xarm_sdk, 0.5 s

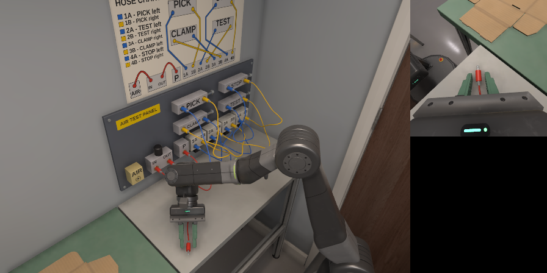R 452 302 16, -46 42 -79, 67 74 0, 28. Base. Camera 33 640 804, 58 -58 -57, -70 -71 0
arm.set_servo_cartesian([451.7, 302.4, 15.6, 180.0, -38.1, 137.6])
arm.set_gripper_position(219)
base.move(0.0, 0.0, 0.0)

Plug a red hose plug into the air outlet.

arm.set_servo_cartesian([451.1, 302.6, 18.3, 179.9, -38.0, 137.6])
arm.set_gripper_position(2)
base.move(0.1, 0.0, 0.0)
